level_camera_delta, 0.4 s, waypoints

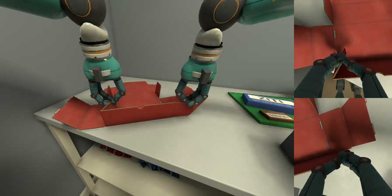R 141 168 296, 2 97 25, 100 -1 -4, 0, tips 0 -3 143, 12 -3 143, -12 4 145. L -117 161 285, -4 97 26, 100 2 8, 0, tips 0 6 144, 12 -2 144, -12 -13 148. Base. Head 0 28. Camera 1064, 0 47 88, 100 0 0

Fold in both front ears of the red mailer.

R476499497502462502500t500525482i500483489m500477487 L519506500499535498500t500471481i500521489m500533483 B500500500
